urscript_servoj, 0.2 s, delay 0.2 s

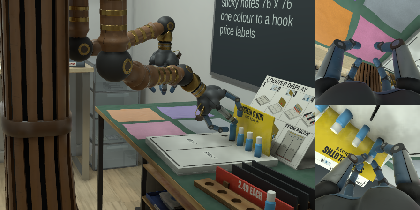R joints 4 -3 -40 87 -45 -52 -24, 641 -6 115, 77 -11 -63, 19 98 6, 17, tips 0 -9 180, 45 0 179, 1 27 182, -32 0 179. L joints 9 -6 4 115 0 -108 152, 470 332 178, 0 0 -100, 97 -26 0, 60, tips 0 40 179, 40 0 179, 0 -40 179, -40 0 179. Torso joints 642. Base. Camera -239 -1459 548, 35 91 -23, 94 -35 4
servoj([0.0726, -0.0477, -0.6958, 1.5205, -0.7807, -0.9142, -0.4235]) # right
rq_move(233) # right
set_thumb([0.000, -0.009, 0.180]) # right
set_index([0.045, 0.000, 0.179]) # right
set_middle([0.001, 0.027, 0.182]) # right
set_ring([-0.032, 0.000, 0.179]) # right
servoj([0.1523, -0.1108, 0.0689, 2.0026, 0.0078, -1.8877, 2.6604]) # left
rq_move(177) # left
set_thumb([0.000, 0.040, 0.179]) # left
set_index([0.040, 0.000, 0.179]) # left
set_middle([0.000, -0.040, 0.179]) # left
set_ring([-0.040, 0.000, 0.179]) # left
set_torso([0.642])
set_base([0.000, 0.000, 0.0000])

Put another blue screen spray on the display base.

servoj([0.0812, -0.0652, -0.6829, 1.5289, -0.7832, -0.8749, -0.4157]) # right
rq_move(252) # right
set_thumb([0.000, -0.006, 0.178]) # right
set_index([0.044, 0.000, 0.179]) # right
set_middle([0.000, 0.021, 0.180]) # right
set_ring([-0.032, 0.000, 0.178]) # right
rq_move(176) # left
